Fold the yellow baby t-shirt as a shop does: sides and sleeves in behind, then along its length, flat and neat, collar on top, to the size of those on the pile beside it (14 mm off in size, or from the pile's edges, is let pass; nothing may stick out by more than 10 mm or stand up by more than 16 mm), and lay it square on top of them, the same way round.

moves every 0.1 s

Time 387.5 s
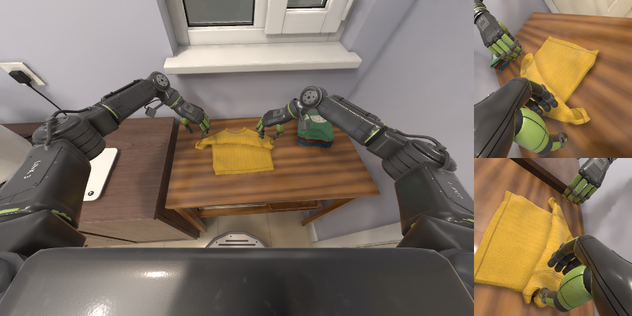C558 R534627353499600500403499523035t515522625i521572625m504572625r488572622l472574610e602577291 L461629361500600501403500524043t515482625i521424626m504424625r487423622l472421610e412568301 E500557

R493497490500514499500 L511494505502496500500m500497500
R491498488500515500500 L514496505504495499500t500505500i500496500m500496500r500496500l500496500
R488499484500516501500 L517497506504495499500t500504500i500496500m500496500r500497500l500497500
R486498482500517501500t500501500i500499500m500499500l501499500 L519497506504495500500t500505500i500496500m500496500r500496500l500496500
R484499480499518501500 L522497507504495500500t500505500i500496500m500496500r500496500l500496500
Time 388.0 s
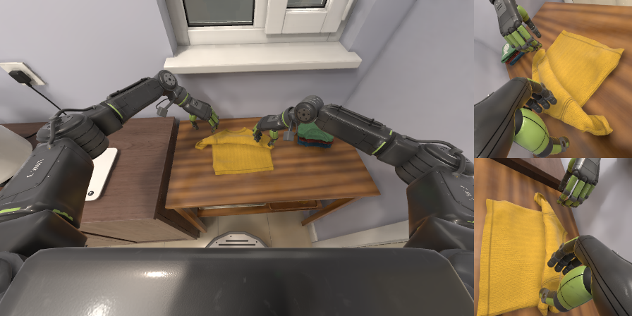C558 R528627346499600500414499551034t515522625i521571625m504571625r488572622l472574610e607575287 L470628365500600507401499514056t515489625i521417626m504417625r487417622l472414610e414568302 E500557

R483499479499518501500 L523498507504495499500t500505500i500495500m500495500r500495500l500496500
R482499479500518501500 L524498508504495499500t500505500i500495500m500495500r500495500l500496499e511497505
R482499480500518501500r500499500 L524498508505495500500t500505500i500495500m500495500r500494500l500496499e511497505
R483500481500518502500 L523498508505494500500t500505500i500496500m500495500r500495500l500496499
R484500482500517502500t500501500i500501500 L522500506504495499500t500506500i500494500m500494500r500494500l500494498
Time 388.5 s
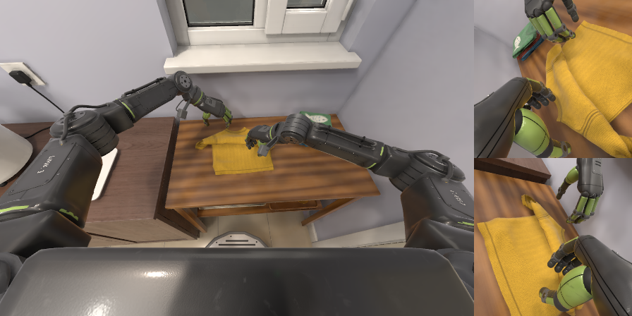C558 R520627336497600500433498574033t515523625i521571625m504571625r488572622l473574610e606580285 L482627370500599514400499505070t515496625i521411626m504410625r487409622l472409609e419567304 E500557

R485502482499517501500i500499500 L522501506503496499500l500495498
R484504482499517501500i500501500r500499500l500499500 L523502507503496499500t500505500i500495500m500495500r500495500l500495498
R485507484499517501500i500499500m500499500 L522505507503496499500
R486508485499516501500t500501500i500501500 L521507506502497499500t500505500i500495500m500495500r500496500l500496498
R488508487500515501500i500499500e483515501 L518508505502498499500
